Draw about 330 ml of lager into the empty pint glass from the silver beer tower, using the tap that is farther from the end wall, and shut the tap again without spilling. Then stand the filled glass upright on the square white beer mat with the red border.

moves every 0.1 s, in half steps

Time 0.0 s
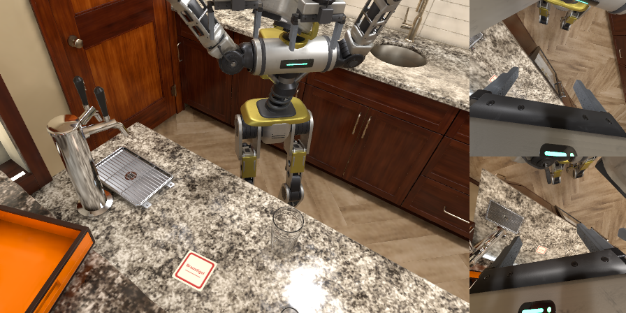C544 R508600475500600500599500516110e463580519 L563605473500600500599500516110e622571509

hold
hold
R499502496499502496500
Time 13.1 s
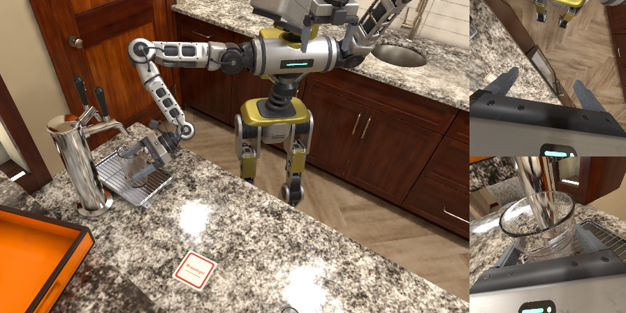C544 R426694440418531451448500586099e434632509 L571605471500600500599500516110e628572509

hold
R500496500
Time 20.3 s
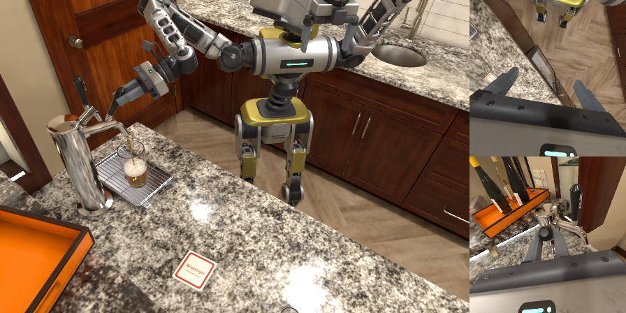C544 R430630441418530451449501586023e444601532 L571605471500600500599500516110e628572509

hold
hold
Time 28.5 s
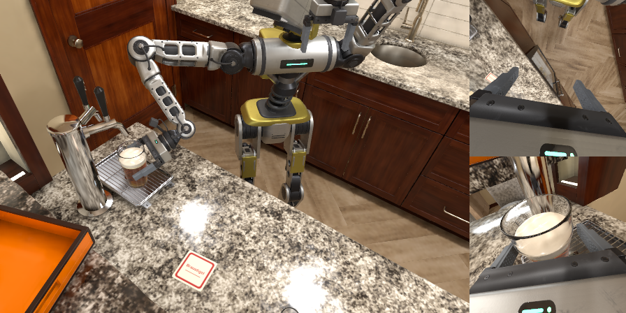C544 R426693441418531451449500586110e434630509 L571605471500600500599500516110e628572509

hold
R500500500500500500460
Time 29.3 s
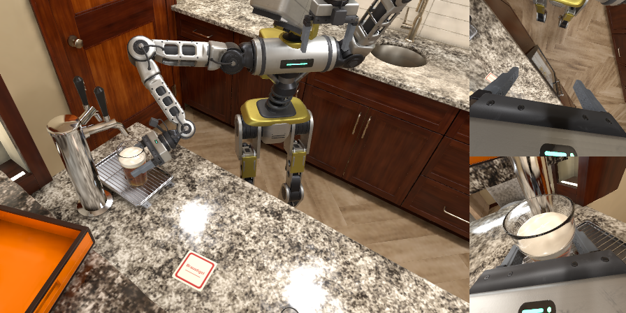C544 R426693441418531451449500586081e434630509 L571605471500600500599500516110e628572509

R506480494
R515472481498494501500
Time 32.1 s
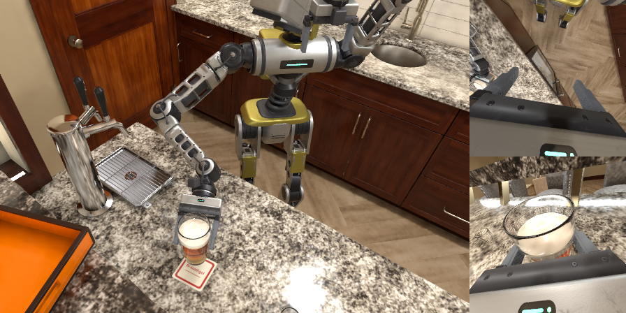C544 R484692367486531406401499515081e454672480 L571605471500600500599500516110e628573509

R495512462
R497514476
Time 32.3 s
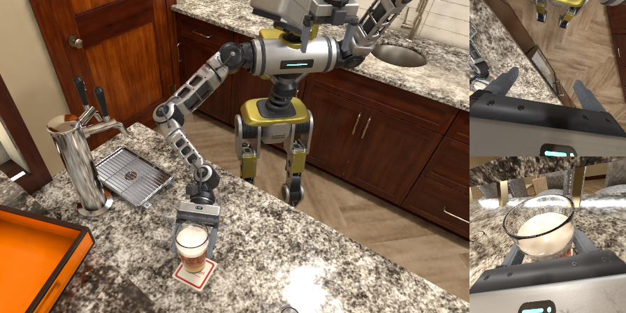C544 R483694362486531406401500515081e457673478 L571605471500600500599500516110e628573509

R498516488
R501514496
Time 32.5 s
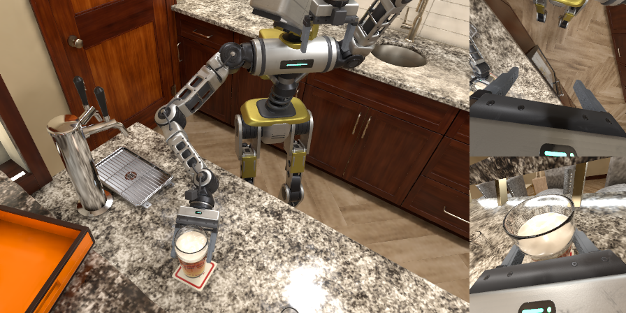C544 R483696361486531406401500515081e458674477 L571605471500600500599500516110e628573509

hold
R501500502
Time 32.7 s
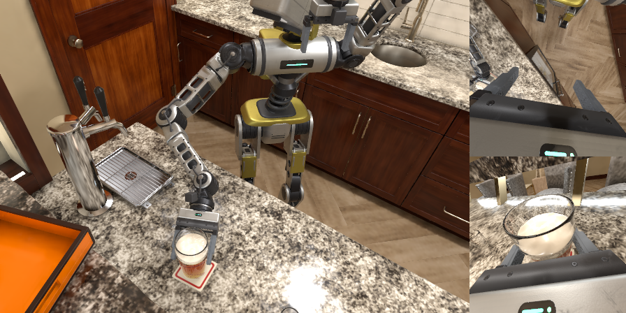C544 R483697360486530406401500515081e459675477 L571605471500600500599500516110e628573509

hold
hold
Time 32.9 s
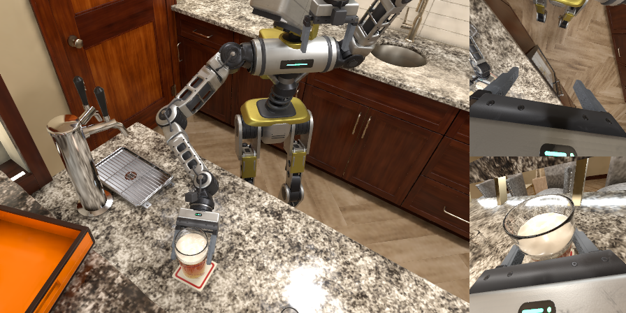C544 R483697360486530406401500515081e459675477 L571605471500600500599500516110e628573509

R501500502500500500529
hold
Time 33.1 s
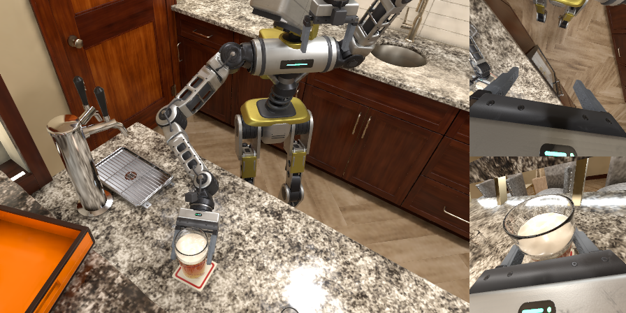C544 R483697360486530406401500515095e459675477 L571605471500600500599500516110e628573509

hold
R500504500
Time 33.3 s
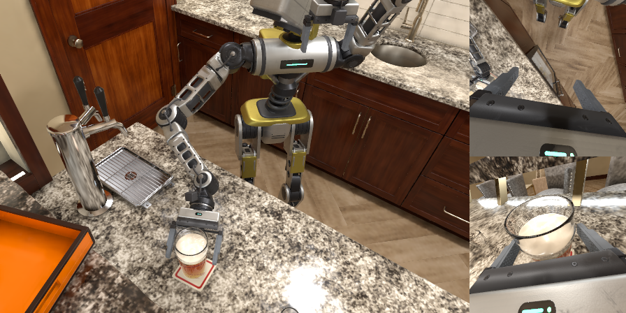C544 R483697361486530406401500515110e458675477 L571605471500600500599500516110e628573509

R502500508
R505496524
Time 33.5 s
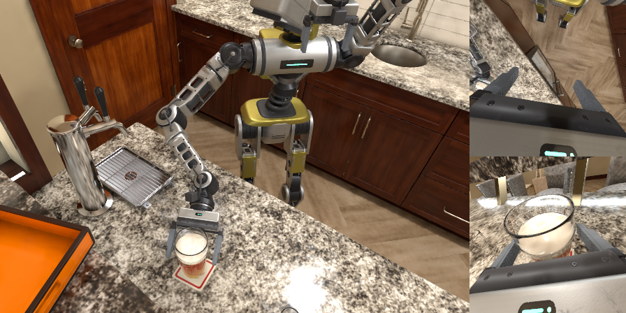C544 R483697361486530406401500515110e458675477 L571605471500600500599500516110e628573509

R506490546
R508484567
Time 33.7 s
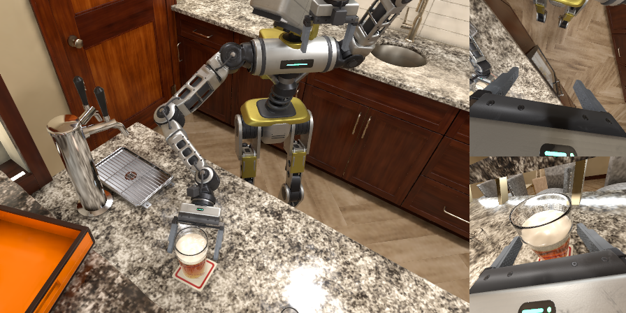C544 R484696366486530406401500515110e455674480 L571605471500600500599500516110e628573509

R512480578
R513480582
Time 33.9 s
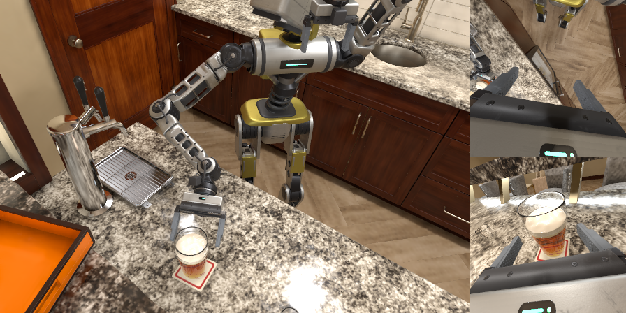C544 R485694374486530406401500515110e451672485 L571605471500600500599500516110e628573509

R510484572
R506488555
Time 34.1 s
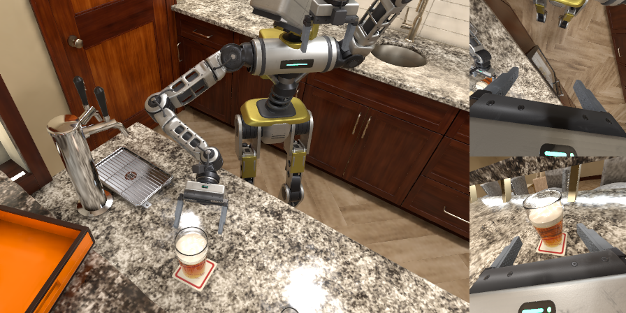C544 R486692382486530406401500514110e447670489 L571605471500600500599500516110e628573509

R504492532
hold
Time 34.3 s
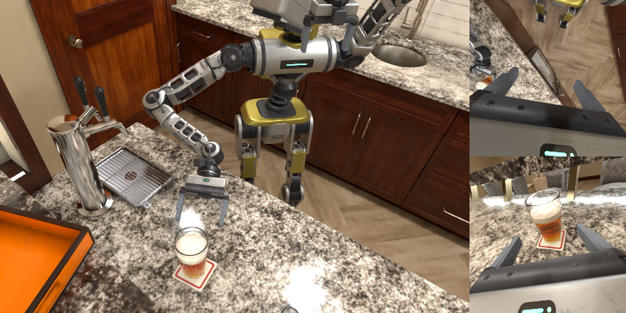C544 R487691386486530406401500515110e445668491 L571605471500600500599500516110e628573509

R501500502
hold
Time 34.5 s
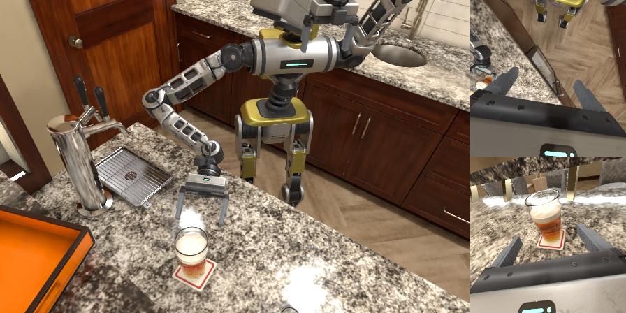C544 R487691387486530406401500515110e445668491 L571605471500600500599500516110e628573509

hold
hold
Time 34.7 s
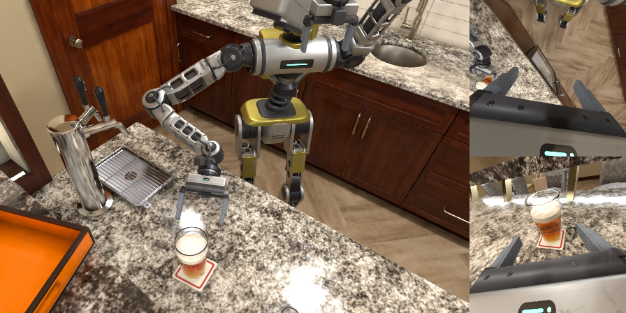C544 R487691387486530406401500515110e445668491 L571605471500600500599500516110e628573509

hold
hold
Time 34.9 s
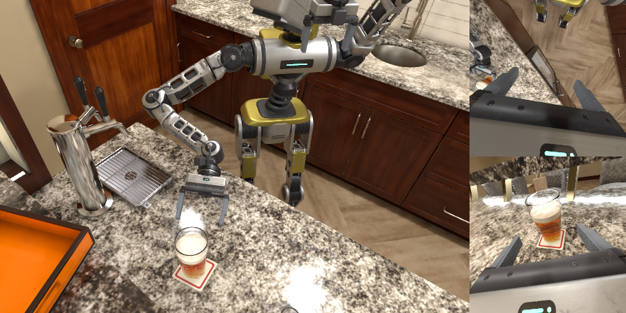C544 R487691387486530406401500515110e445668491 L571605471500600500599500516110e628573509

hold
hold
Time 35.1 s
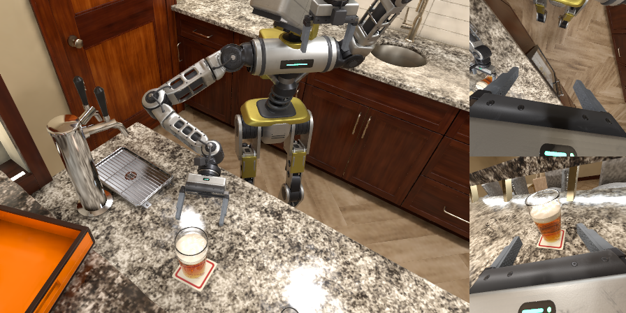C544 R487691387486530406401500515110e445668491 L571605471500600500599500516110e628573509

hold
hold
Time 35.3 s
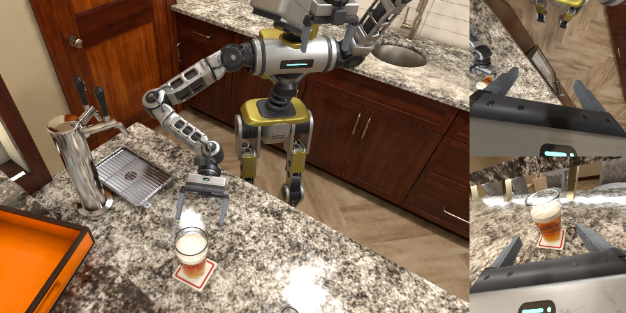C544 R487691387486530406401500515110e445668491 L571605471500600500599500516110e628573509

hold
hold
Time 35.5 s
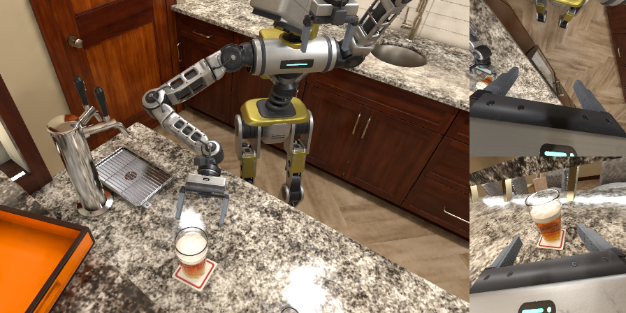C544 R487691387486530406401500515110e445668491 L571605471500600500599500516110e628573509

hold
hold
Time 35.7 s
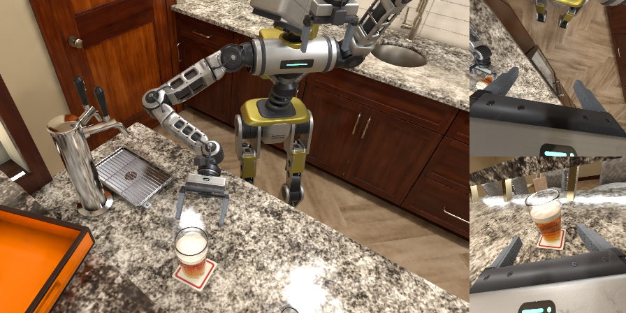C544 R487691387486530406401500515110e445668491 L571605471500600500599500516110e628573509

done
